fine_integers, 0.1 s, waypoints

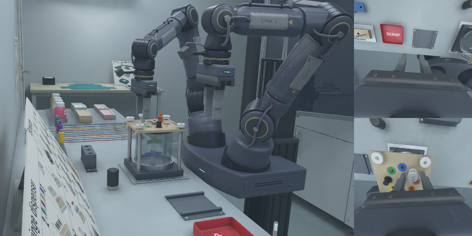R 363 -58 203, 0 0 -100, 17 -99 0, 40. L 309 341 280, 0 0 -100, 0 -100 0, 34. Base. Camera 722 1091 432, -38 -90 -19, -92 38 5
36343,-5808,20295,-31288,-2701,42,4024,30876,34075,27996,31406,12,-13,3355,0,0,0

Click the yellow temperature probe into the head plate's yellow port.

36297,-5843,21236,-31310,-2714,-26,4024,30917,34071,27985,31421,-68,76,3355,58,-19,0
